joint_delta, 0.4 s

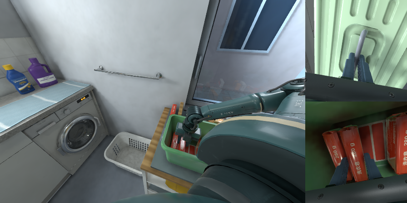R joints 33 96 -66 132 -110 59 96, 268 -371 105, 5 3 -100, -81 -58 -6, 36. L joints 135 99 -118 112 -98 96 -57, 365 500 300, 23 9 -97, -92 -32 -24, 9. Torso joints 485. Base. Camera 101 -51 609, 66 -47 -58, -58 -82 0

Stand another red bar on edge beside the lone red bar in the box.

R497491499496493500505490 L500500501500500501500491 B500500500
